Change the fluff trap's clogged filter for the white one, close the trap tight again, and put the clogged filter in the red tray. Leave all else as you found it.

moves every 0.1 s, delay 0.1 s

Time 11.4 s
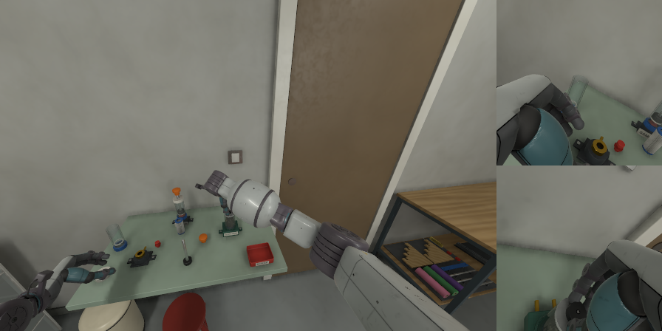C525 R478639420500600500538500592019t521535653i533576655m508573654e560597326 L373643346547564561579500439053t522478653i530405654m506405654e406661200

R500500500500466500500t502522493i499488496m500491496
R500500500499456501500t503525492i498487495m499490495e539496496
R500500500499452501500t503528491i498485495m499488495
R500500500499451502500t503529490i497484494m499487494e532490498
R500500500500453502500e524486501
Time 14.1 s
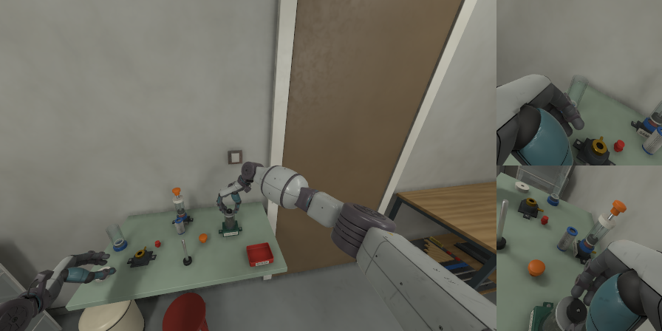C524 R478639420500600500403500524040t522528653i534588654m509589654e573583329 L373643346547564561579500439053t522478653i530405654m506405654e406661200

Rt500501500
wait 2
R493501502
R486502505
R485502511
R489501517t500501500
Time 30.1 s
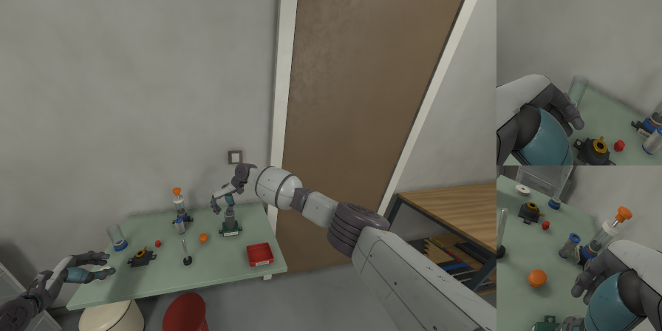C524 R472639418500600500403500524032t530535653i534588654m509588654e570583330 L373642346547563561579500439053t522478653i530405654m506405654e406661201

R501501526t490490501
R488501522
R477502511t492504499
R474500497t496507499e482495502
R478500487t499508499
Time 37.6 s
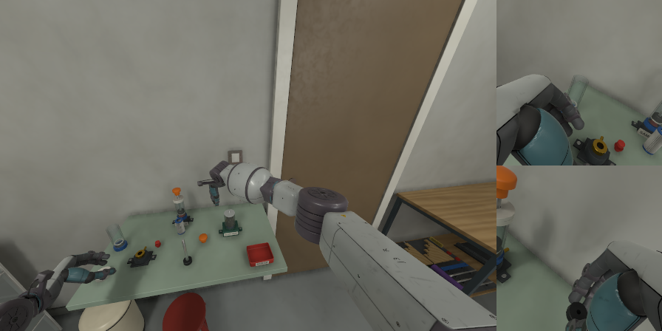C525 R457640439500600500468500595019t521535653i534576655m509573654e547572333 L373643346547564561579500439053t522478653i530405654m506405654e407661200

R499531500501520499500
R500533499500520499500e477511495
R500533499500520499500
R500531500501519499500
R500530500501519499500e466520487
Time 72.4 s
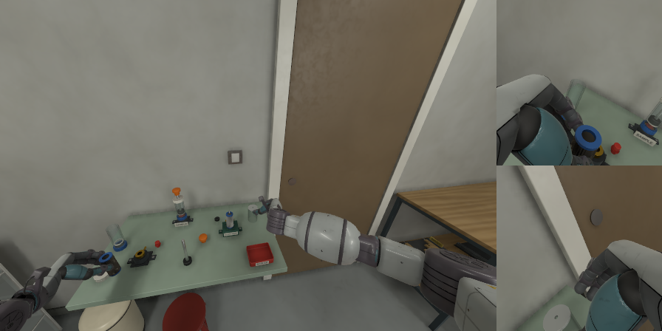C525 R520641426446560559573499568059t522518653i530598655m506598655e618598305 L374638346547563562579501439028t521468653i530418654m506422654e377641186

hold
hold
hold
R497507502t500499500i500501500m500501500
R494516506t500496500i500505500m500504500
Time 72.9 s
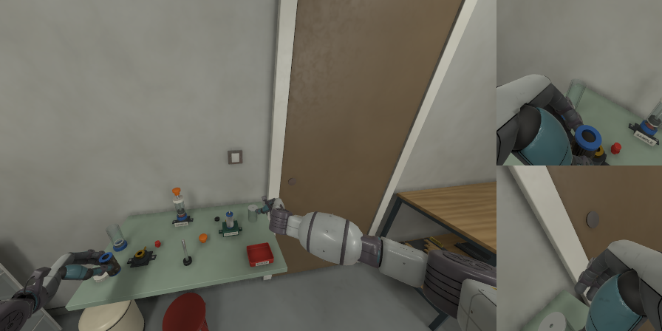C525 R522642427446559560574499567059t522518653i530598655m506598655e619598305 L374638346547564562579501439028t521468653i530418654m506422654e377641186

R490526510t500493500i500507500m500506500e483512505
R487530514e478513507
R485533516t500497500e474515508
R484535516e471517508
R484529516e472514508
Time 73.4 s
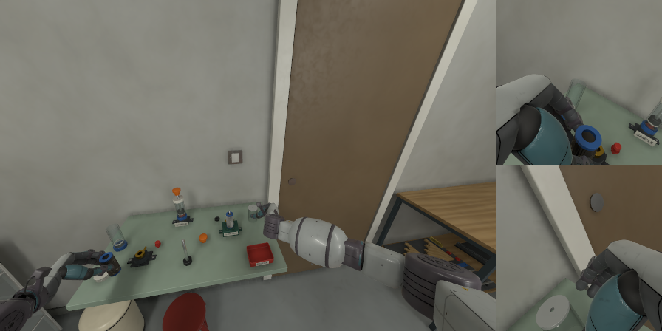C525 R516656433446559560574500567072t521512653i530604655m506604655e610603307 L374639346547564561579501439028t521468653i530418654m506422654e377641186

R485519517e474509508
R487512515e477505508
R490509511
R494505506
hold
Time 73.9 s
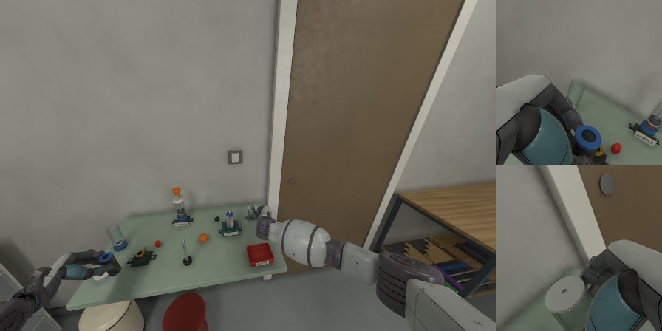C525 R510664441446559560574500567072t521512653i530604655m506604655e598608311 L374639346547564562579501439028t521468653i530418654m506422654e377641186

hold
hold
Rt500503500i500499500m500498500
Rt500506500i500496500m500495500
Rm500495500
Rt500504500i500495500m500495500
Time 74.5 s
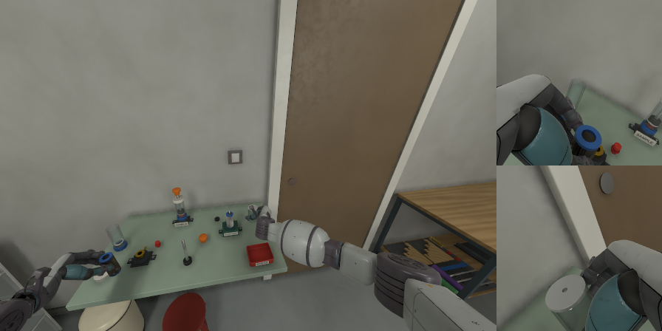C525 R509665441446559560574499567066t521515653i530602655m506601655e597608311 L374639346547564562579501439028t521468653i530418654m506422654e377641186

Rt500504500i500495500m500495500
Ri500495500m500495500
Rt500504500i500495500m500495500
Rt500504500i500494500m500495500
Rt500499500i500494500m500499500
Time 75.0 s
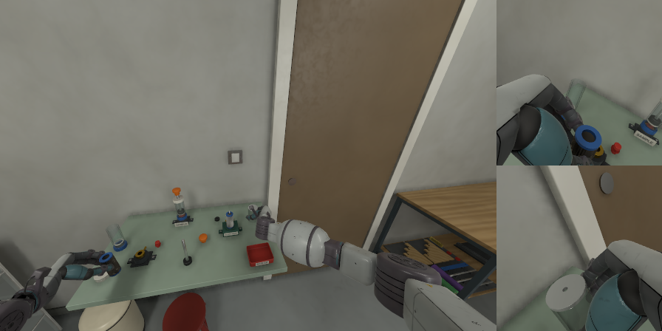C525 R509665441446559560574499567054t522520653i530594655m506594655e597608311 L374639346547564562579501439028t521468653i530418654m506422654e377641186

Ri500494500
Rt500506499i500497499m500498499
Rt501513499i500496499m500496499
R500498500t501518498i500493499m500495499
R500490500t501515498i499492499
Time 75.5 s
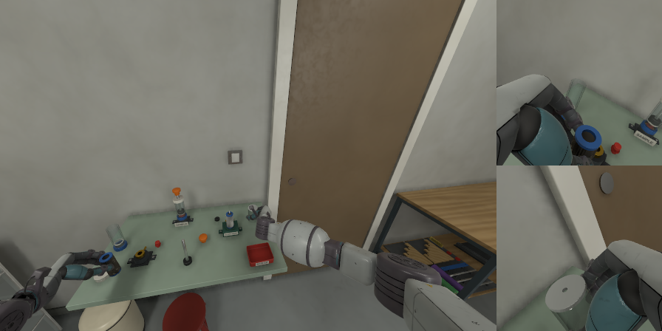C525 R509665441446559560574499567051t522521653i530591655m506592654e597608311 L374639346547564562579501439028t521468653i530418654m506422654e377641186

R500478501500499500500t501515498i499490498m500493499
R500464501500498501500e513481505
R500454500500497500500i500490498e516475506
R501447500500497500500e517471506
R499444499500496500500e516471506
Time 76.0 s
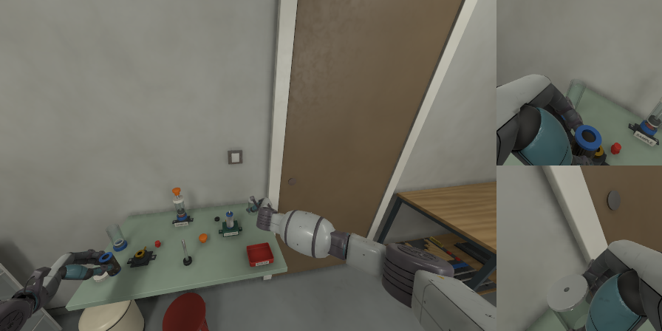C525 R509649441444559559572499569050t522521653i530591655m505592655e601602313 L374638346547563562579501439028t521468653i530418654m506422654e377641186

R493444496500496500500e514472507
R484450490499495500500e509476507
R471464481499495500500e500485506
R461477474500496500500e493493506
R453492468500496500500e486503506
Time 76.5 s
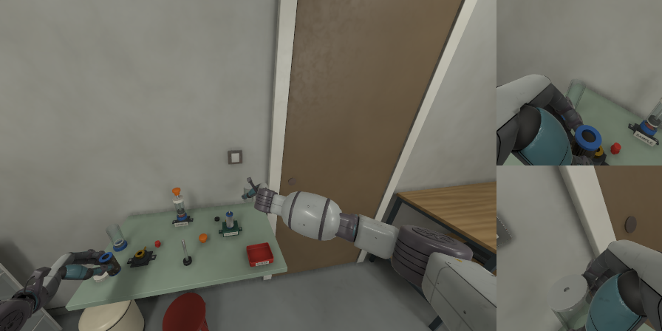C525 R501625435440559554567500574050t522521653i530591655m505592655e606590316 L374638346547563562579501439028t521468653i530418654m506422654e377641186

R453500468500496500500e483508506
R455506470500496500500e481511504
R462515475500497500500e481513502
R476528483t500515497m501494498e485518499
R491538493e491520495
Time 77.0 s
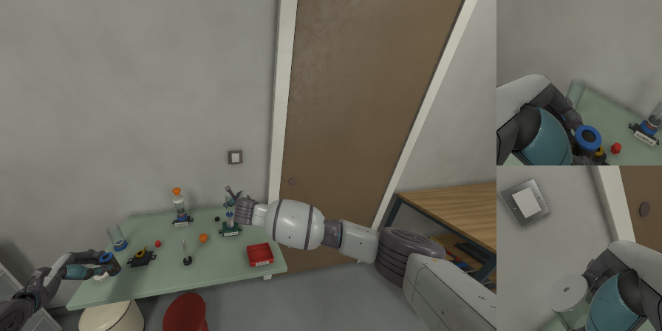C525 R479628420437559551563500578050t522521653i530591655m505592655e598594318 L374639346547564562579501439028t521468653i530418654m506422654e377641186

R499543499e494521493
R501539500e495518493
R501532500e496515494
R500523499e497512495
R500511500e498506497 Lt502486497i500510497
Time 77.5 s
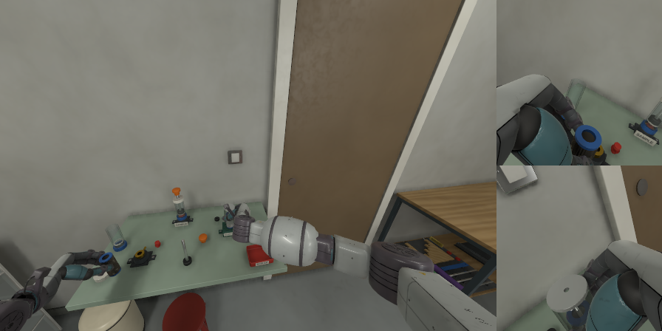C525 R478647419437559551563500578050t521521653i530591655m506592654e594603315 L374639346547564561579501439028t521468653i530418654m506422654e377641186

Re499502499
hold
hold
R500500500499500498500
R500501500498500497500
R499503500498500497500
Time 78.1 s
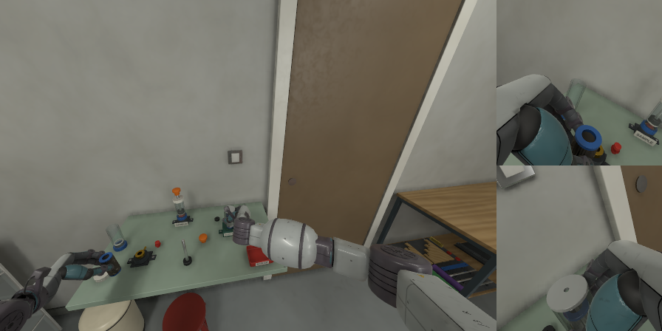C525 R478649419438560550563500578050t521521653i530591655m506592654e593604315 L374639346547564562579501439028t521469653i530418654m506422654e377641186

R500505500
R500506500
R501507500
R500507499
R500507500
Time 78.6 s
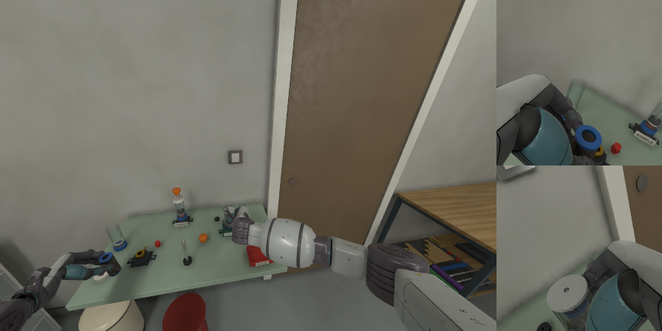C525 R478651419439562549563499578050t521521653i530591655m506592654e592605315 L374639346547564562579501439028t521469653i530418654m506422654e377641186

R500506500
R500505500e499500500
R500504500e500499501
R500503500e500499500
R501504500
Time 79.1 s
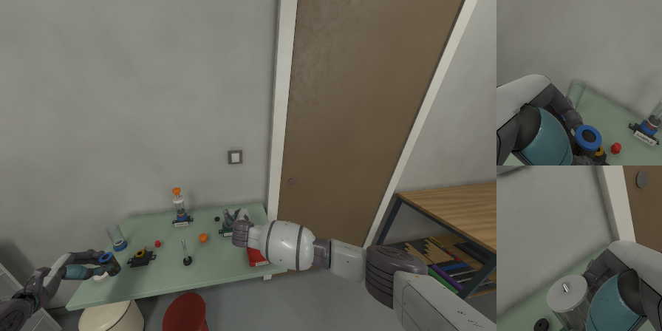C525 R478655419439562549563499578050t521521653i530591655m506592654e592606315 L374638346547564562579501439028t521469653i530418654m506422654e377641186

R501501500
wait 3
Rt501515498i500492499
Rt500510500i500498501m500497499
Rt500499502i501509502m501508501
Rt500484502i502525502m502519502
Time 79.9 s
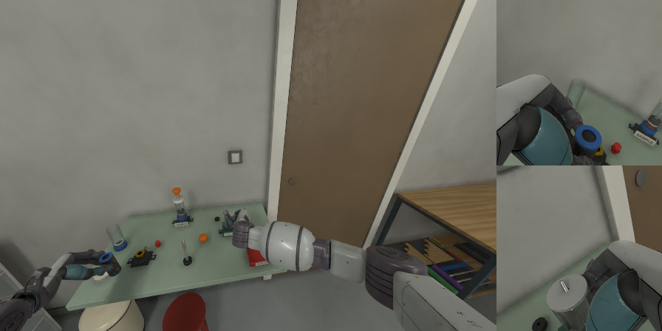C525 R479656419439562549563499578050t521521653i530591655m506592654e592606315 L374639346547564562579501439028t521469653i530418654m506422654e377641186

R500501501t500473500i503535498m502525501
Rt500472498i503527497m502522501
Rt500481497m502520498
Rt500490497
Rt500496499
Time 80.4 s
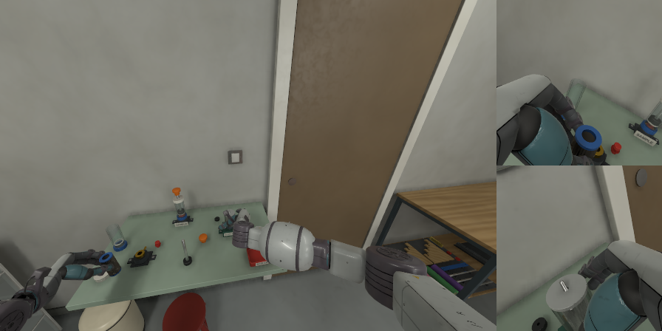C525 R479656420439562549563499578116t521490653i534629654m509624656e591606315 L374639346547564562579501439028t521469653i530418654m506422654e377641186

hold
hold
hold
R507486494498498496500t500505501i500499500m500499500
R513471490495495491500t500508501i500495500m500496500e519470508
R514460491493494486500t500511501i500493500m500492500e518455514
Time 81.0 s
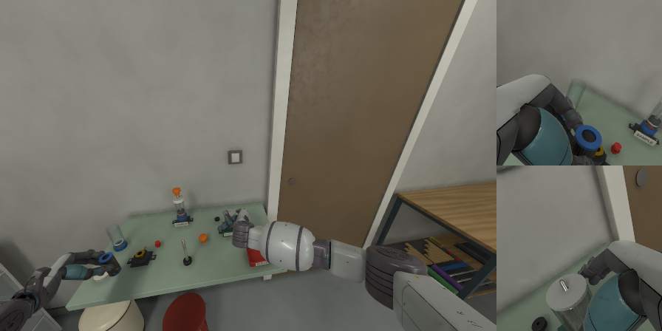C525 R479655418440564548562499579119t522488652i534627655m509630654e593605315 L374639346547564561579501439028t521469653i530418654m506422654e377641186

R506464495491493484500t500510500i500494499m500490500e506453518
R491473508491492483500t500510500i500495498m500490500e485457523
R476481521491491483500t500510500i500494499m500490500e464461527
R462489532490492483500t500511500i500492500m500490500e443466529
R457494537490492483500t500511500i500490500m500489500e430471526
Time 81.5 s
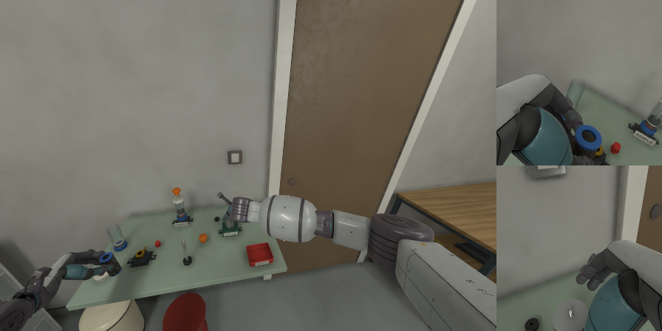C524 R479640420454583532551495586090t522505653i533615655m509616654e590584325 L374639346547564562579501439028t521469653i530418654m506422654e377641186

R457500536491492483500t500511500i500490500m500489500e423477520
R461504533492492483500t500510500i500490500m500489500e421483513
R467515527493493483500t500509500i500490500m500489500e422491506
R474525521493493483500t500507500i500489500m500489500
R482532515494493484500t500499500i500499500m500499500
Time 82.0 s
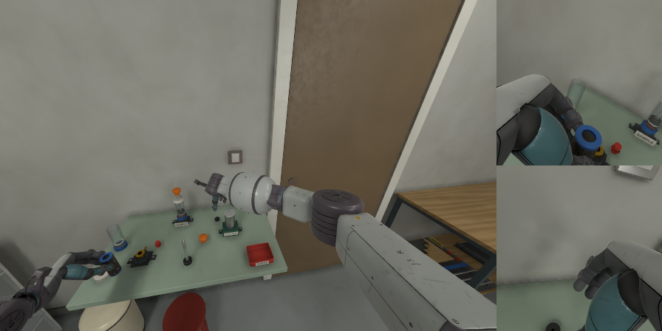C525 R461642436478597512537497593057t522521653i533599655m509598654e553574333 L374639346547564561579501439028t521469653i530418654m506422654e377641186

R489536509494494486500t500505499i500497499m500498499
R495534504495496489500t499500500i500497500m500498500
R498525501497497492500t500499500i500499500m500499500
R501513501t500504500i500497500m500497500
Rt500501500i500499500m500499500
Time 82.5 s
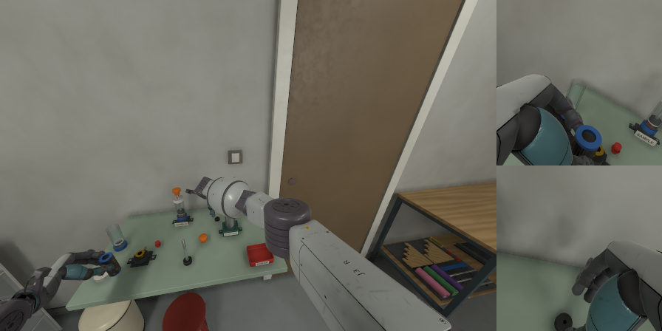C525 R456658439499600500528501596048t521524653i533592655m509592654e524578328 L374639346547564562579501439028t521469653i530418654m506422654e378641186

R501502500t500503500
Rt500507499i500496499m500496499
R499503500t500500501i500499500m500499500
R499514501t500501500i500496500m500497500
R500525502t500501500i500500501m500499500
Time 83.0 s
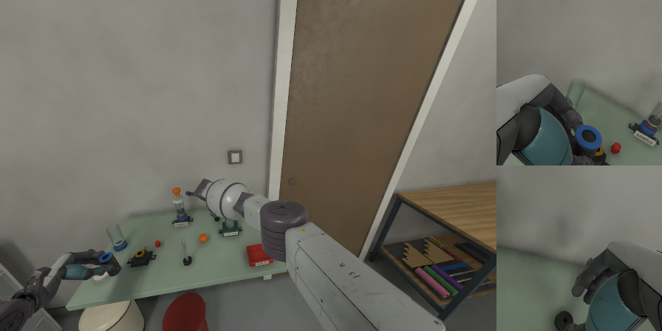C525 R456660440500600500527500596039t522530653i533589654m509589654e523580328 L374639346547564562579501439028t521469653i530418654m506422654e377641186

R501527501t500501500m500500501
R500521501i501500500
R500515501t500505499i500496499m500497499
R500513499t499500500i500498500m500498500
R500508500t500499500 Lt500485497
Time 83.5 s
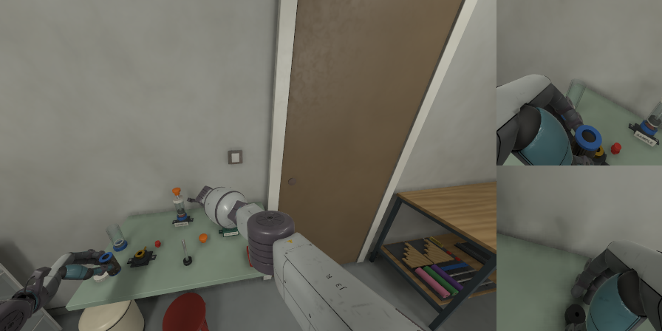C525 R456670440500600500527500596037t522530653i534587654m509588654e514585323 L374638346547564562579501439028t521469653i530418654m506422654e377641186

hold
Rt500497500
Rt500497501
Rt500497501
R500501499t500497501i500502500
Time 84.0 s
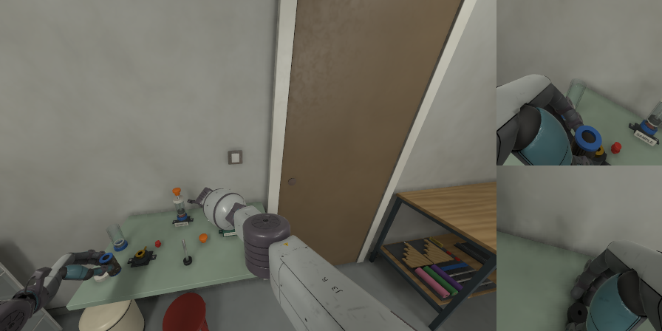C524 R456671441500600501527500596035t521531653i533585654m509586654e512586323 L374639346547564562579501439028t521469653i530419654m506422654e377641187

R500497499t500496501
R500496499i500502500m500501500
R500496500i500501500
Rt500501500i500499500
Ri500499500
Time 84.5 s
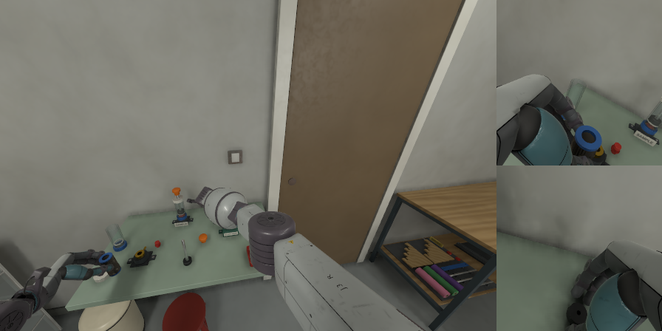C525 R456670440500600500527500596040t521527654i534588654m509587655e516585324 L374638346547564562579501439028t521469653i530419654m506422654e377641186

Rm500499500
hold
Rt500505499i500497500m500497500
Rt500507499i500496500m500495500
Ri500496500m500495500
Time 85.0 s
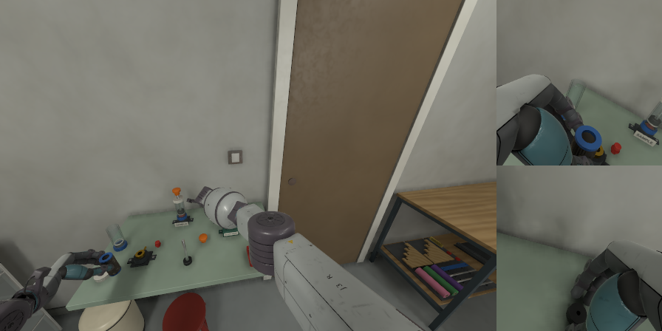C525 R456670440500600500527500596036t521530653i534586654m509586654e515585324 L374639346547564562579501439028t521469653i530419654m506422654e377641186

Ri500496500m500495500 Lt502485497i500509498
Rt500502500i500496500m500495500
Rt500502500i500496500m500495500
Rt500503500i500496500m500498500
Rt500498500i500495500m500501500
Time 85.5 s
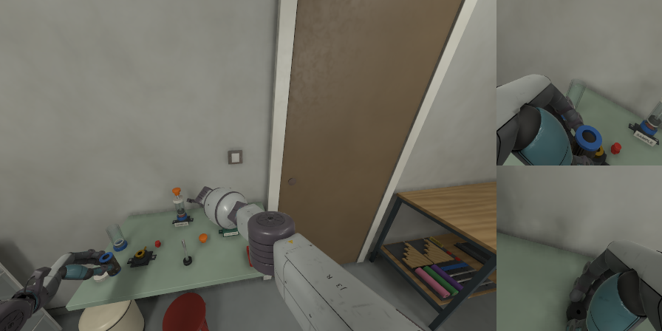C525 R456670440500600500527500596023t521535653i534580655m509578655e515585324 L374639346547564562579501439028t521469654i530418654m506422654e377641186

Rt500501500i500499500m500498499
Rt501507498i499498499m500495498
Rt501509498
hold
R500498500500498500500i500497499
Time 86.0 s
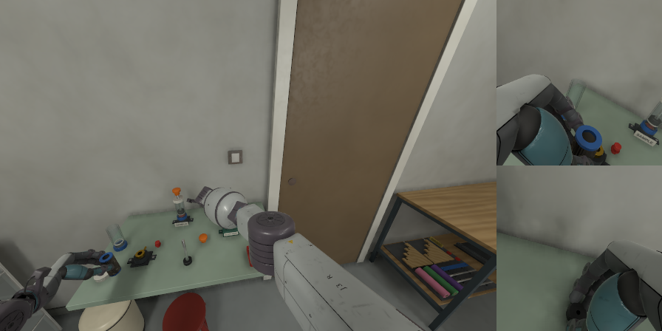C525 R456670440500600500527500596021t522536653i533578654m509577654e515585324 L374639346547564562579501439028t521469654i530418654m506422654e377641186

R500493500500495500500t500509498i500496499m499495499e513493507
R501486501500491500500e524489511
R501479501500488500500t500510498
R501475500499485500500t501511498i499496499m500494498
R501470499499482500500t501512497i499495498m500494497
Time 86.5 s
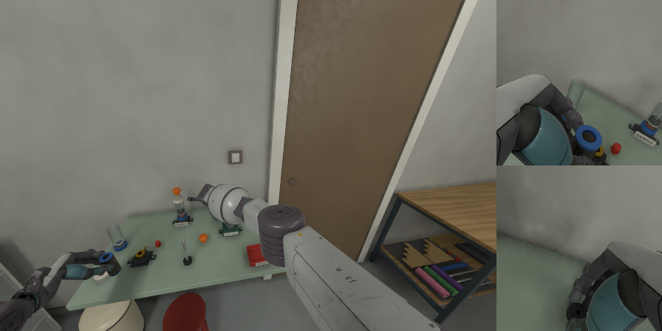C525 R456665440501600501516499599020t522536653i534577654m509577655e524582328 L374639346547563562579501439028t521469654i530418654m506422654e377641186

R501467500500480501500t500512497i499494498m500493497
R500467500500480501500
R500467500499480501500i499495499
R500466501499480501500e521484506
R500467501499480501500e518484505
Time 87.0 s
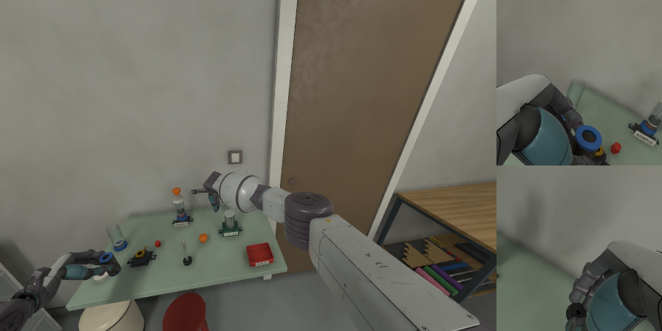C525 R456649440501600501483499599020t522537653i534577654m509576654e540575332 L374639346547563562579501439028t521469654i530418654m506422654e377641186

R500467500499479500500
R501468499499479500500
R503470498500480501500
R505474496500480501500
R509479493499480501500
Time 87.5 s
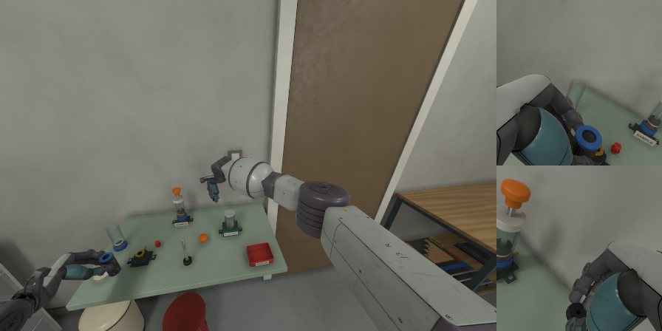C525 R456632439501600501449500586020t522537653i533577654m509576654e548568334 L374639346547563562579501439028t521469654i530418654m506422654e377641186

R512484489499480500500
R515489486499480500500
R519494483499480501500e527503499
R522497480499480501500
R524500478499480500500
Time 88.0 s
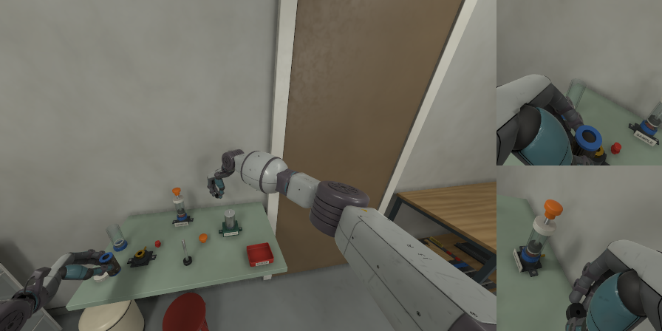C525 R462625433500600501423500563020t522537653i533577654m509576654e559569334 L374639346547563562579501439028t521469654i530418654m506422654e377641186

R524502477499480500500
R523505479498481500500
R520508482498483500500
R515510486498485500500t499513497
R511510489499489500500
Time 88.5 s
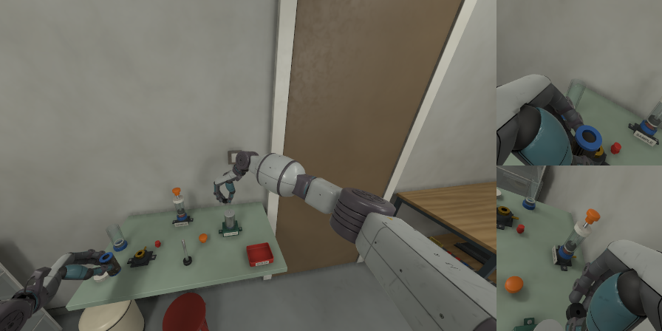C525 R472625424500600501407500537020t522537653i533577654m509576654e572573332 L374639346547563562579501439028t521469654i530418654m506422654e377641186

R507506494499493500500
R504503497
hold
Lt503485497m500504499
hold
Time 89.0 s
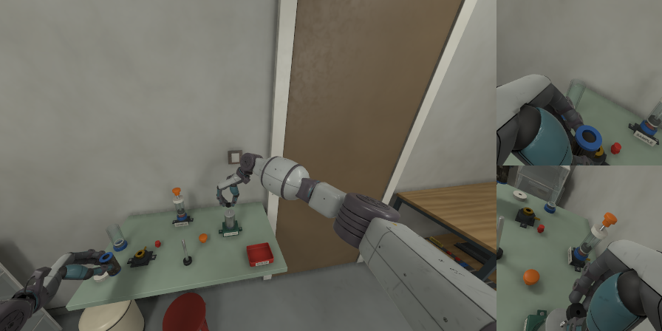C525 R477628420500600500403500524020t521537653i533577654m509576654e574576331 L374639346547564562579501439028t521469654i530418654m506422654e377641186

R500506500
R500515501
R500520501
R500516501e499505499
R500509500
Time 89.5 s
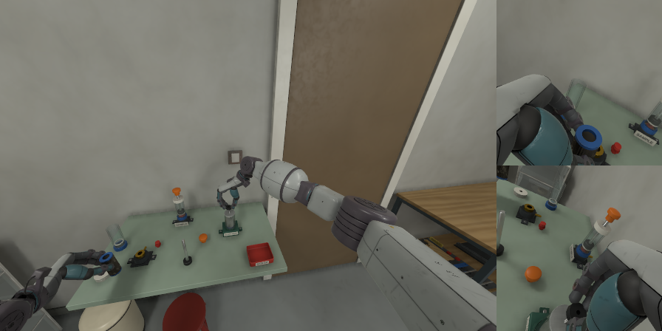C524 R477632420500600500403500524020t521537653i533577654m509576654e573579331 L374639346547564562579501439028t522468654i530418655m506422654e377641186

R501509499
R500510500 Lt501485496i499510497
hold
R501509500
hold
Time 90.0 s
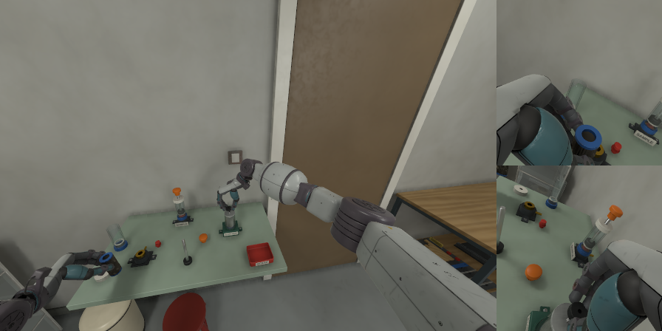C524 R477635421500600500403500524019t520537653i533577654m509577654e573579331 L374639346547564562579501439027t522468653i530418654m505422655e377641187

hold
R501502500
R501498500
R503497499
R504498497
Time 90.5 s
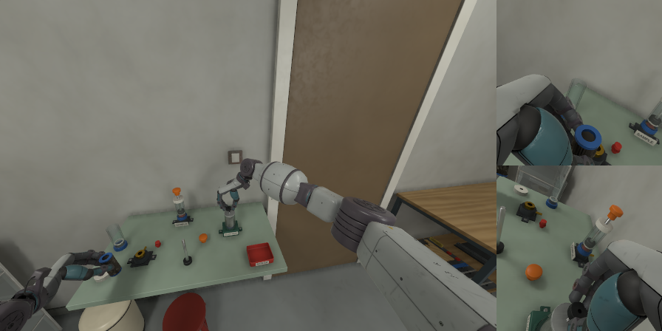C524 R477635420500600500403500524019t520537653i533577654m509577654e573579331 L374639346547564561579501439027t522468653i530418654m505422655e377641186

R504500497
R502503499t501508497i500497499m500495498 Lt500485497
R500506500
R499508500i499497499
R500509500t500511498i499496499
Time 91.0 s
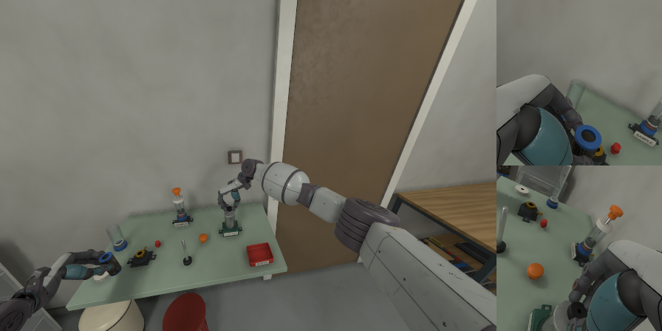C524 R478635420500600500403500524020t521537653i534577654m509577654e575579330 L374638346547563562579501439028t521468653i530418654m505422655e377641186

R501510500t501513497m500495499
Ri499496499
hold
hold
R500505502
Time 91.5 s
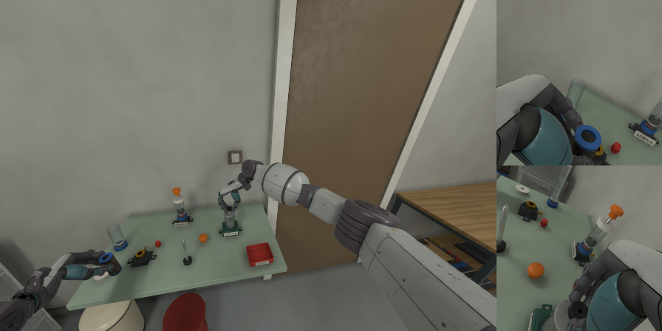C524 R478636420500600500403500524019t521537653i533576654m509576654e575580331 L374639346547564562579501439028t521468653i530418654m505422655e377641187

R499502503
R498502503
R497502501
R498501498t500510498i499496499
R500499496t500509498m500495498
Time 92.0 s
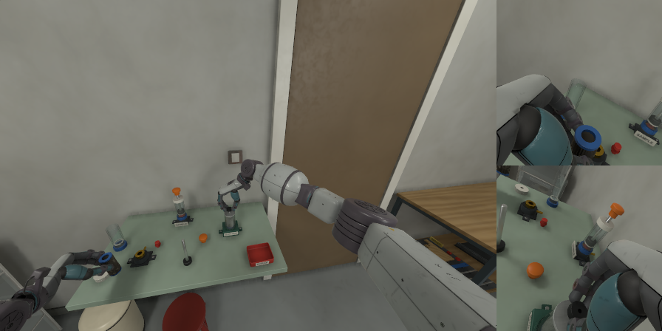C525 R477636419500600500403500524020t521537653i534577654m509577655e574580330 L374638346547564562579501439028t521468653i530418654m505422655e377641186

R501501496t500508498i499497499
R502501497
R503501499t501510498i499496499
R504501500t502511498i499495499m500494498
R503502501t502512497i499494498m500492497
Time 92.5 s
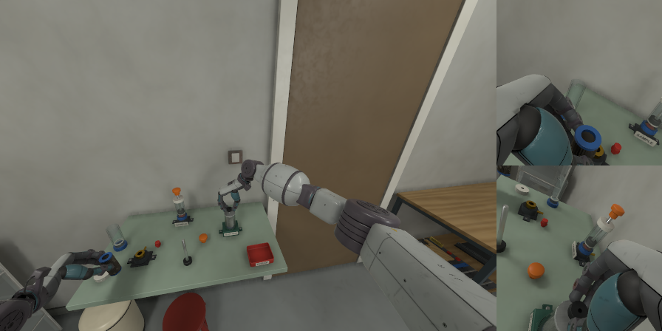C525 R478636419500600500403500524020t521538653i533578655m509578655e575580330 L374639346547563562579501439028t521468653i530418654m505422655e378641186

R502502502t501511497i499493498
R500502502
R500502502
R500502500
R500502498t500510497i499494498m500493497
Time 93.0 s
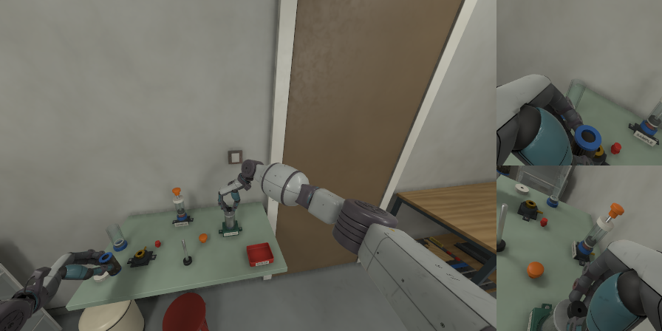C525 R478636420500600500403500524019t522538653i534578654m509577655e574580330 L374638346547564562579501439028t521468653i530418654m505422655e377641186

R500504498t500511497
R500504499t500507498i499496499m500495498
Rt500509498i499496499
Rt500510497i499495499m500494498
R501501499t500511497
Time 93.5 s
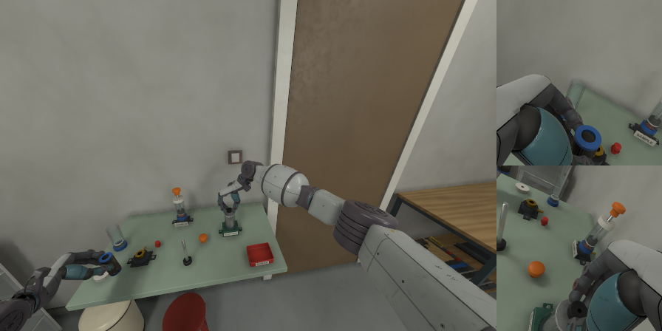C525 R478637419500600500403500524020t521537653i534578654m509577654e574581330 L374639346547564562579501439028t521468653i530418654m505422655e377641186

hold
Rt500512497i499494498m499493498
R500502500
R500503500
R500504500e501498500
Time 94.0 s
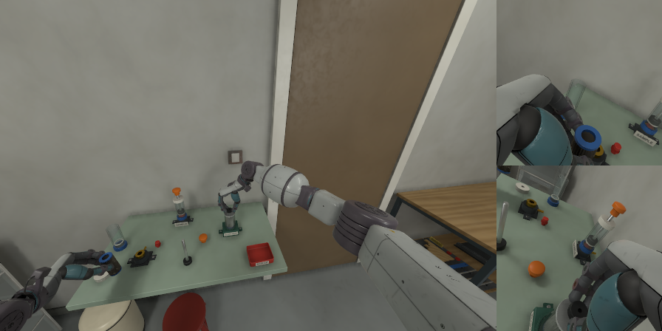C525 R478638419500600500403500524019t521538653i534578654m508577655e574581330 L374639346547564562579501439028t521468653i530418654m505422655e377641186

R501503500t501509498i499495499
Rt501511497
Ri499494498m500493497
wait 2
Rt500506498i499497499m500497499
Rt499500500i500500501m500500501
Rt500499500i500501500
Rm500501500
Rt500499500i500501499
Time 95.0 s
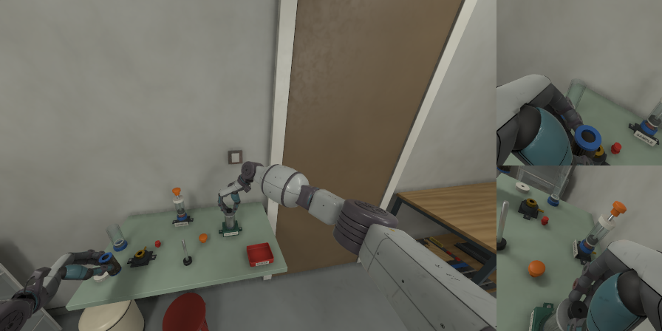C524 R478638419500600500403500524022t521537653i534579655m508578655e574580330 L374639346547564562579501439028t521468653i530418654m505422655e377641186

Rt500499500i500501500m500501499
Rt500495500i500505500m500505500
Rt500492500i499509500m500510499
Rt501494500i499509500m501510500
Ri500504500m501504500
